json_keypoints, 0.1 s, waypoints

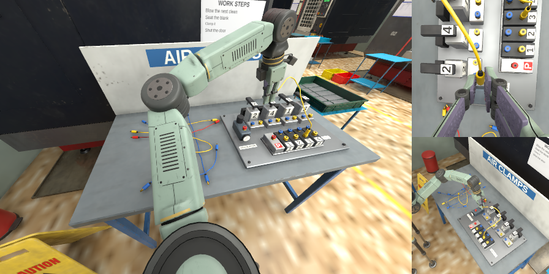R 742 -296 218, 15 -26 -95, -98 -18 -11, 12. Base. Head -4 44. Camera 238 -6 493, 72 -5 -69, -7 -100 0
{"arm": {"points": [724.4, -265.0, 333.0, 758.3, -292.9, 220.2, 726.6, -298.7, 216.8]}, "base": [0.0, 0.0, 0.000], "head": [-0.069, 0.766]}

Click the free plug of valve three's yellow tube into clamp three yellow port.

{"arm": {"points": [725.0, -320.7, 324.1, 768.1, -362.8, 219.9, 749.5, -369.4, 216.7]}, "base": [0.2, -0.4, 0.000], "head": [-0.075, 0.754]}
